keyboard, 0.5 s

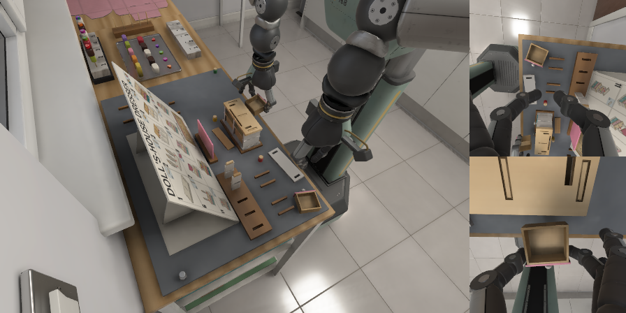R 110 584 645, 8 99 7, -55 -2 83, 51, tips 0 -36 145, 23 78 145, 0 33 146, -23 81 144. L 187 461 327, 0 100 0, -88 0 -48, 16, tips 0 17 145, 23 -103 129, 0 -16 147, -23 -103 129. Base. Camera 1471, 4 81 58, 100 -5 0

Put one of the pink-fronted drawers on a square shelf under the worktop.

R> a11 s7 x15 L> x1
